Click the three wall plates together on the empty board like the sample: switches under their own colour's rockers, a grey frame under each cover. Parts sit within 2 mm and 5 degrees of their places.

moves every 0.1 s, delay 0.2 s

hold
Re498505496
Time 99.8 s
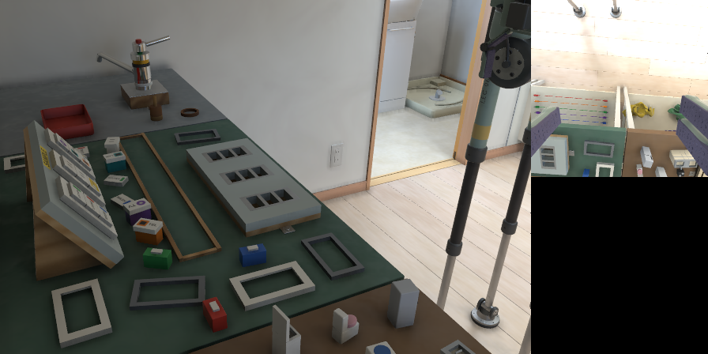C528 R601566451500600500550500413120e686536458

Re496512490
hold
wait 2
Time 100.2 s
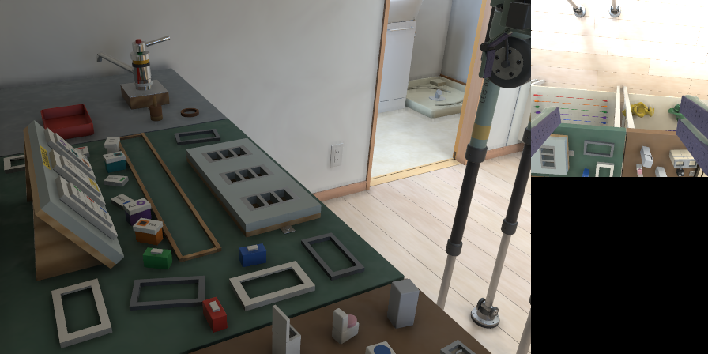C528 R601566451500600500550500413120e685538456

B501499500
B506495499
B512488498
B519482496
B526476495
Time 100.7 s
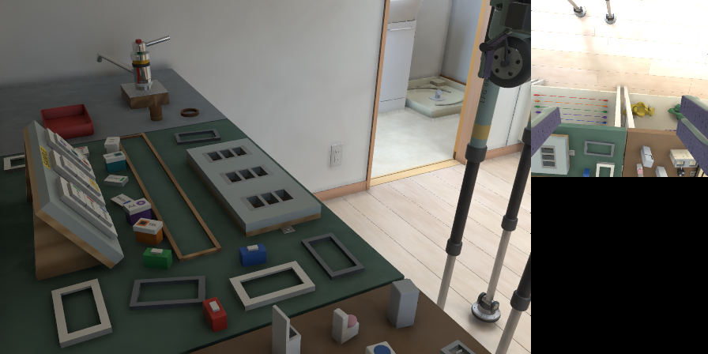C528 R600566451500600500549500413120e683539455

B532471495
B536467494
B539464493
B540461493
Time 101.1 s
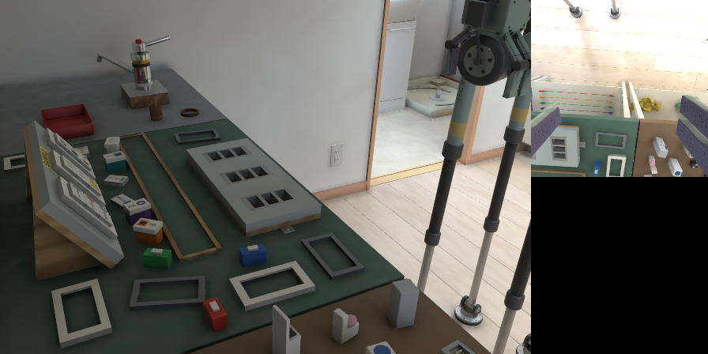C528 R584566456500600500548500412120e668539459

B542460493
B544459492
B543460492
B540462493
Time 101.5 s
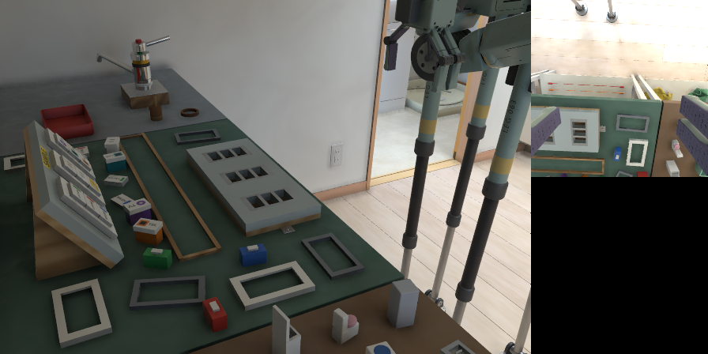C528 R559566464500600500546500411120e642539465

B538464493
B533469494
B529474495
B523479496
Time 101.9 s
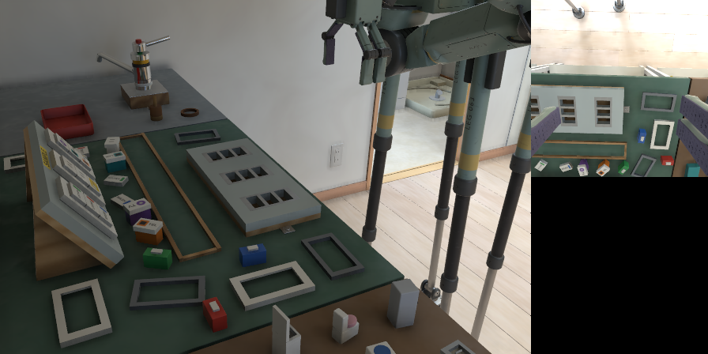C528 R532566473500600500544500410120e616539472

B517484497
B509491498
hold
hold
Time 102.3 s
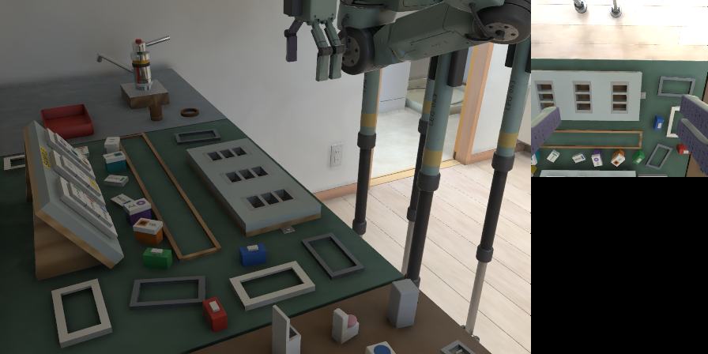C528 R517566478500600500543500410120e600539476

hold
hold
R499501499
R498504496500497500500
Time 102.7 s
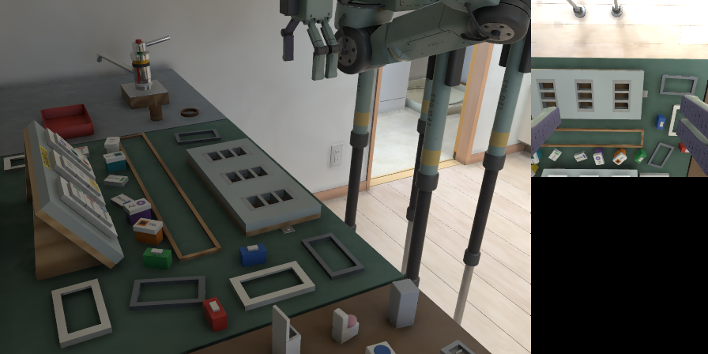C528 R516566479500600500543500410120e600539477

R496510491500492500489
R492519482500485500500
R488527474500479500473
R485534467500474500500e495501496
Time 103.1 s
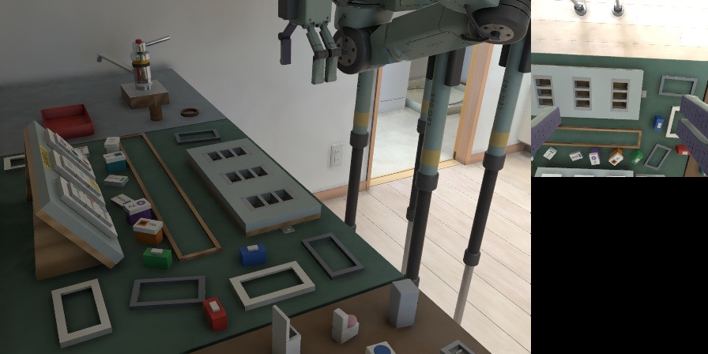C528 R515568477500600500548500412119e599539476

R483539462499470500469
R482540461499469500500
R482541461499469501470
R482541461499469501500e484508489
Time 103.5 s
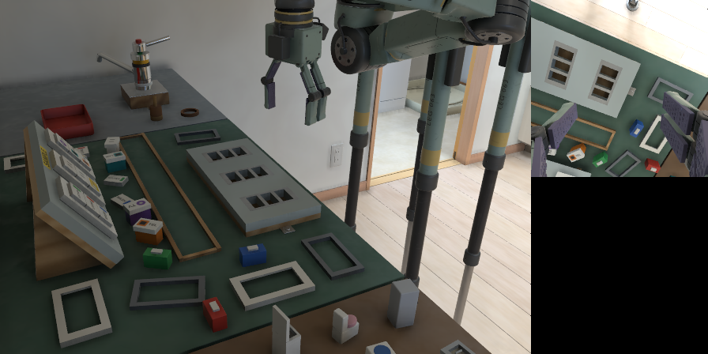C528 R509582463501600501577500436088e596540474

R482541461499468501486
R482540461499468500500
R482541461499469500500
R484536465498472501500
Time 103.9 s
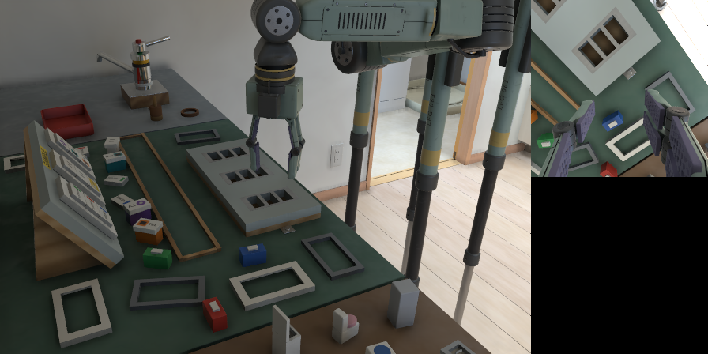C528 R501600446500600501598500479056e588544468

R487531470498476501500e482512491
R491521479499483500500e486507494
R494513487499489500500e490505496
R497506494
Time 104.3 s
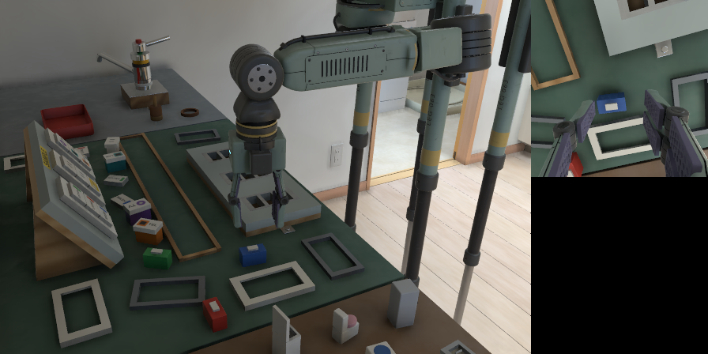C528 R494616431500600501598499521056e578551463

R499502498
hold
hold
R500505500
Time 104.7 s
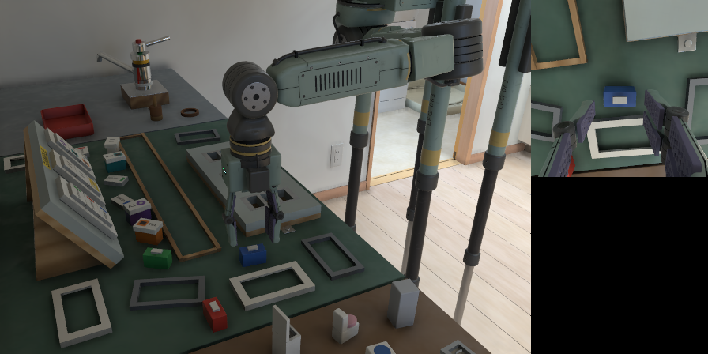C528 R492620428501600500595500530056e575553462

R500511501
R500513501
R500512500500500501474
R500507500
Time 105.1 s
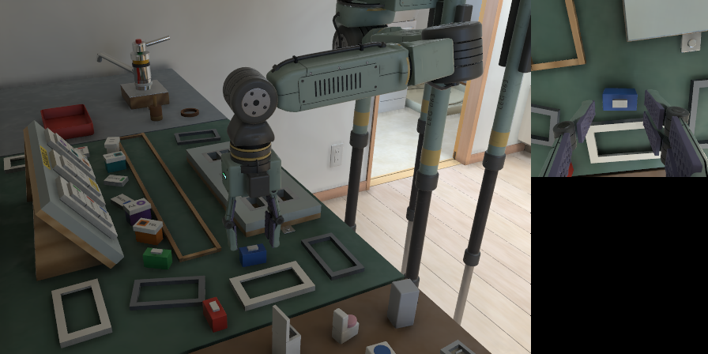C528 R492623428500600500595500530056e576554462

R500503500
R500501500
hold
hold
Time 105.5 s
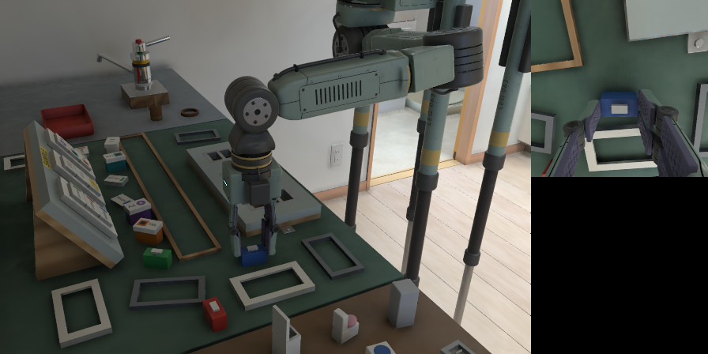C528 R492626428500600500595500530043e576556461

R502495505500505500500
R504489512500511500500
R508478523500521500500e513486507
R511470534500532499500e518482510
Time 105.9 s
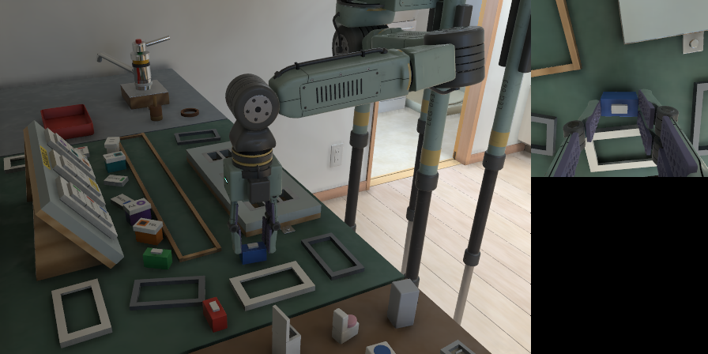C528 R493624429500600500597501525042e577556461

R514470544500540499500e522486511
R516476549501545499500e525493511
R517488550502546499500e524499510
R516498550502546499500e522505508
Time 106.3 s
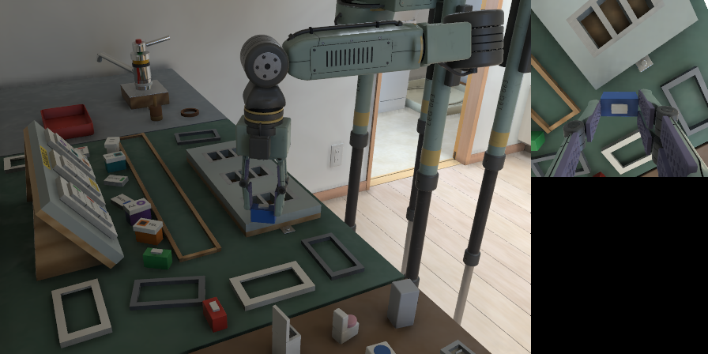C528 R498613445500600498597500474042e585550465

R515507547501543500500e518512506
R512513539501537500500e514515503
R509514528501526500500
R505511517501515499500
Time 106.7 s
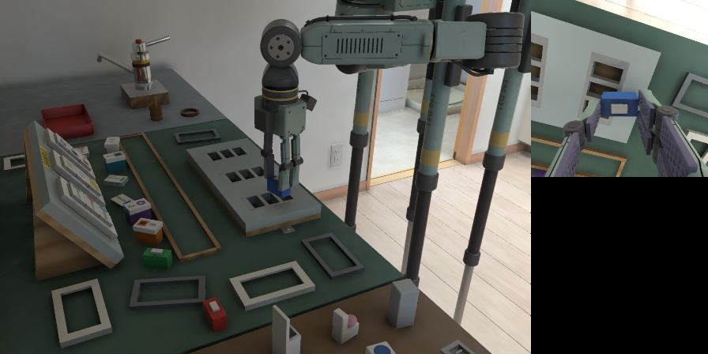C528 R505613466500600499561500421042e595551469

R502506508501508499500
R500502502
hold
hold
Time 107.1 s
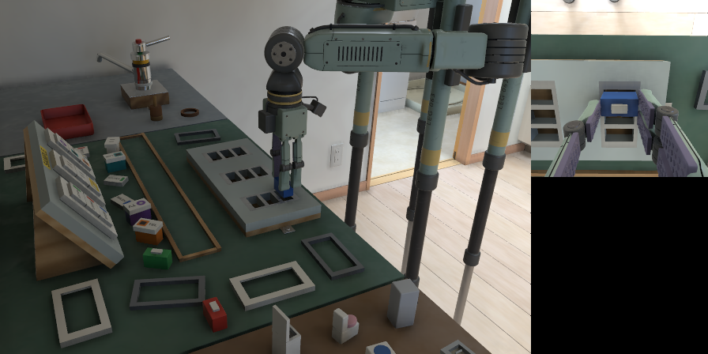C528 R507617472500600500542500409042e597555469

hold
R500501499
R500503499
R500506500
R500511500
R500514500
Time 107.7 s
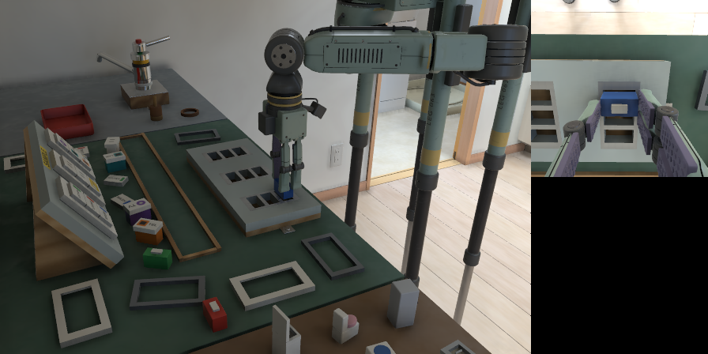C528 R507618472500600500543500410042e597556469

R500516500
R500516500
R500513500e500504499
R499515500500499500500e501502500
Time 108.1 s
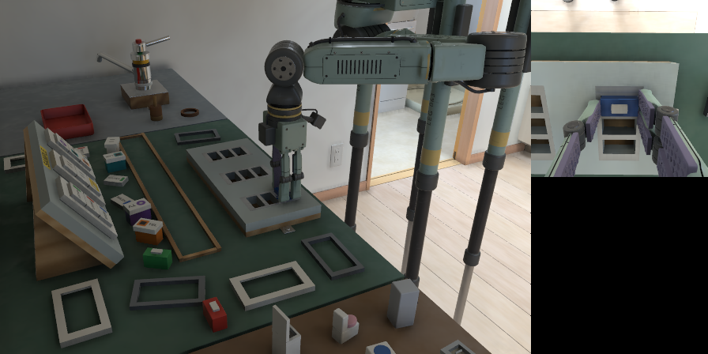C528 R507623472500600500543500410042e597559469

R500516500e500505500
hold
hold
hold
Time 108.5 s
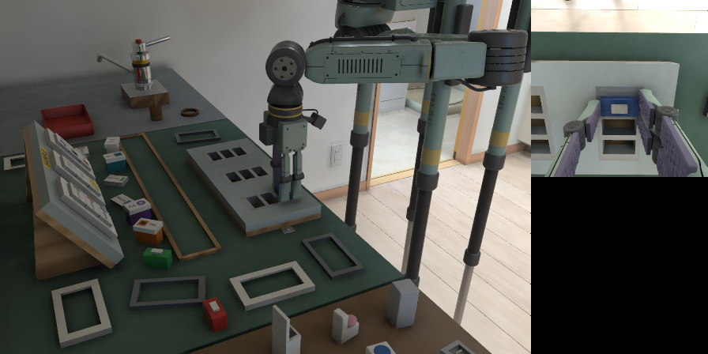C528 R507623472500600500543500410042e597558469

R500508500
R500502500500500499510
R500500500
hold
hold
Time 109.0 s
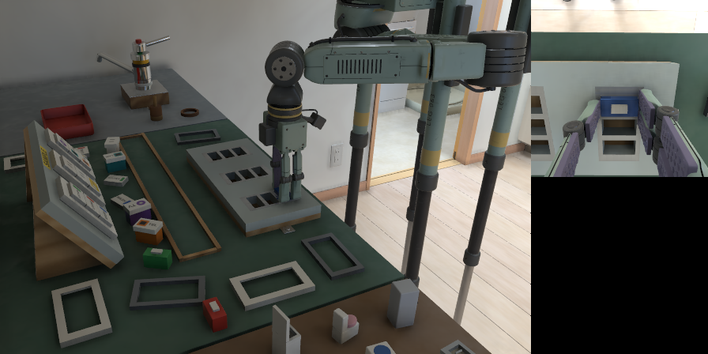C528 R507623472500600500542500409045e597558469

R500499500
R500498500
R500495499
R499491496
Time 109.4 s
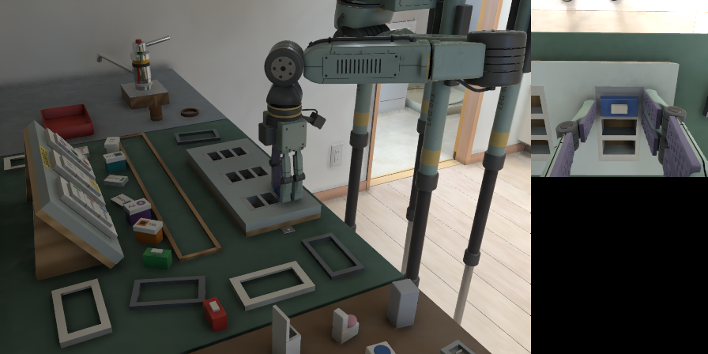C528 R507623472500600500543499410052e597558469

R497488491
R492489478
R487490464e487496494
R483494451e481498491
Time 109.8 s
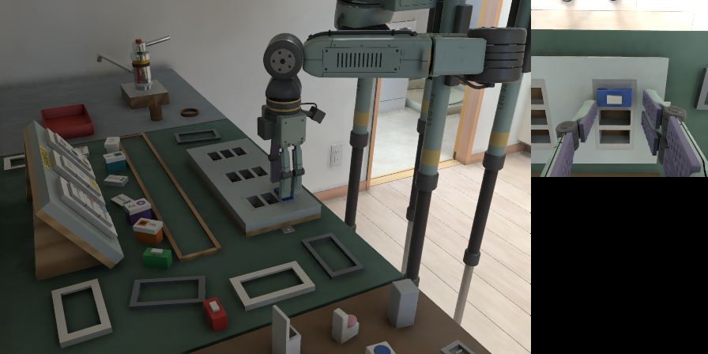C528 R506618469500600500543499410052e596557469

R480497442500499500503e476501489
R478499437e470505487
R478501436499500501504e466506487
R478501435e463505488
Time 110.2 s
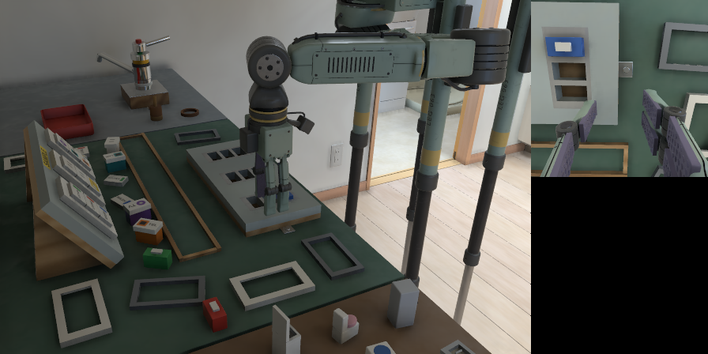C528 R498616447501600501544500410054e588556465

R478502436499500500500e457504489
R477504436
R478507437
R481509443
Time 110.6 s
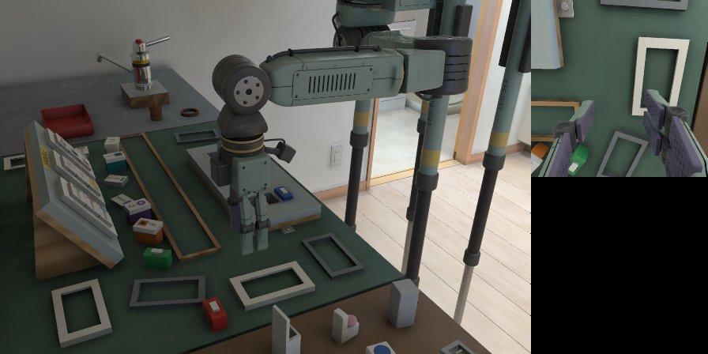C528 R488616418500600502543501410056e571559460

R483509450
R487507464
R492504479
R497502490
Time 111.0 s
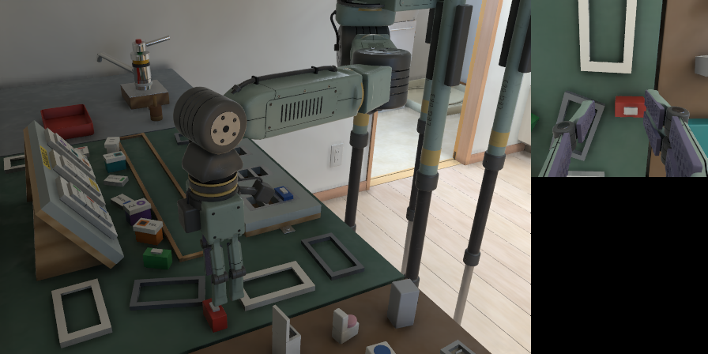C528 R480620395500600502543502410056e546564458

R499502496
hold
hold
R499505501
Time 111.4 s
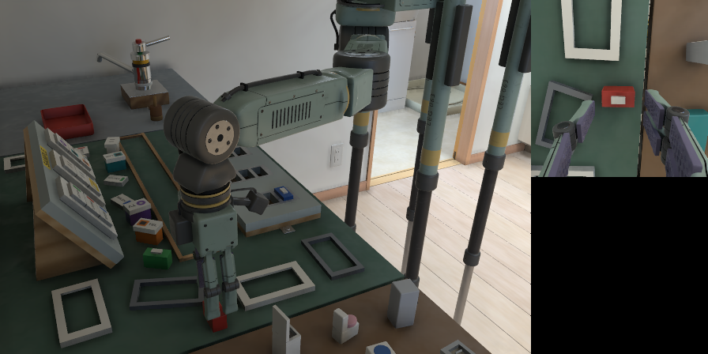C528 R479621391500600500543500410056e538565459

R498510501500501500500
R499513500
R499512500500500500474
R500508500
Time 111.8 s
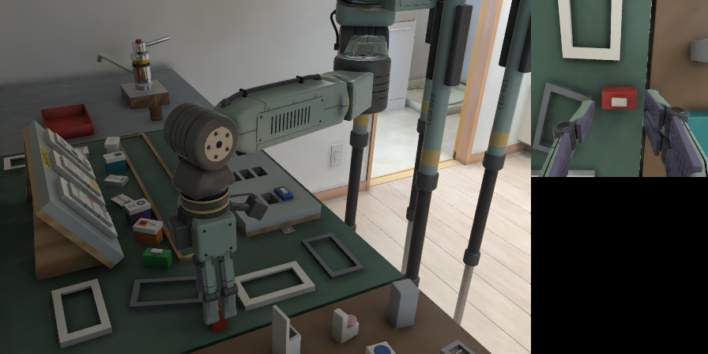C528 R478623392500600500543500410056e538566459

hold
hold
R500500500
hold
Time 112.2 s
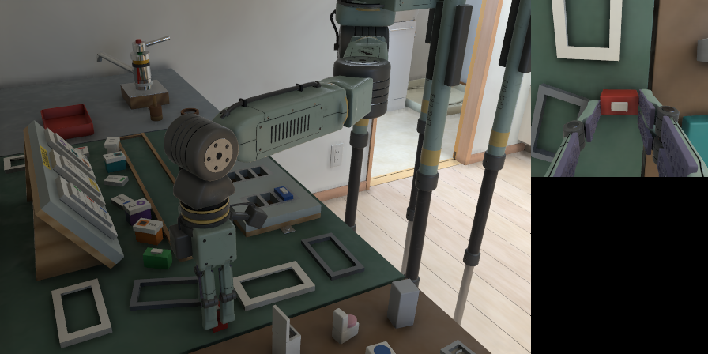C528 R478626391500600500543500410043e538568459

hold
R500495501e502493501
R501488504
R504477514
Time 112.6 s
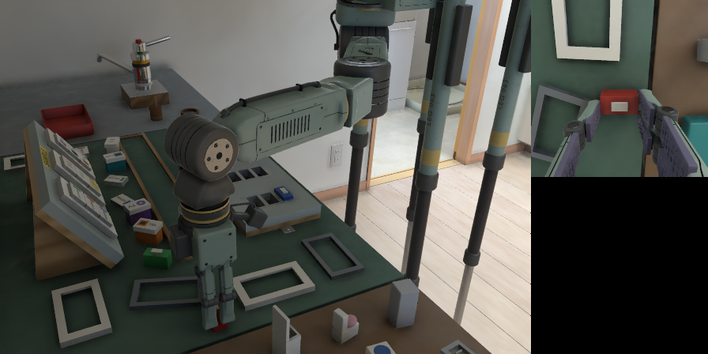C528 R478626392500600500543500410042e538568459

R507470526
R512471541
R515478554e553484502
R517487562e552487505
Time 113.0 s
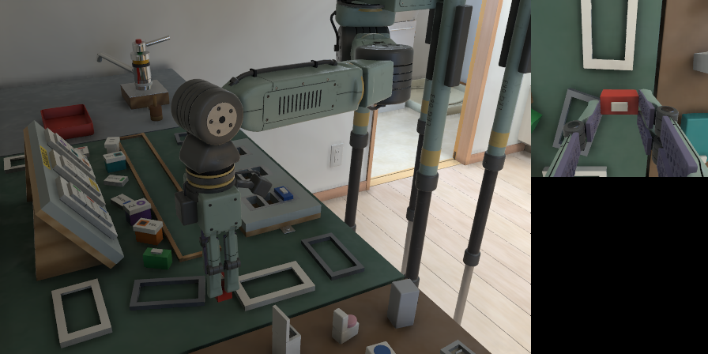C528 R480616400500600499543499410042e547562458

R517495564e545492507
R518500565e541496508
R518500566e536495509
R517503565e530496509
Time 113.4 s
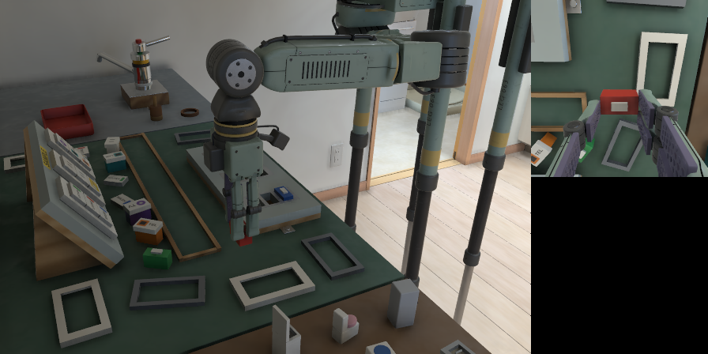C528 R488611427500600499543499410042e570556460

R516507564e527499509
R516511559e523501508
R513513550e518502506
R508511535
